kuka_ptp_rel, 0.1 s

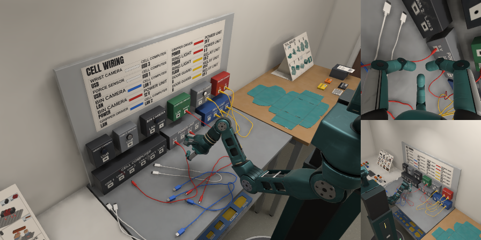R joints 98 40 97 41 -114 66, 82 -581 109, 0 -69 -73, -88 -34 33, 24, tips 0 -20 136, 17 10 137, -18 10 136. Torso joints 535. Base. Camera 761 10 976, -57 -55 -61, -70 72 1

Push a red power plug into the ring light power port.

PTP_REL {A1 -0.35, A2 -0.06, A3 0.12, A4 -0.32, A5 0.05, A6 0.12}
GRIP(24.1)
SET_base({forward 11.8, left 0.0, turn_left 0.00})
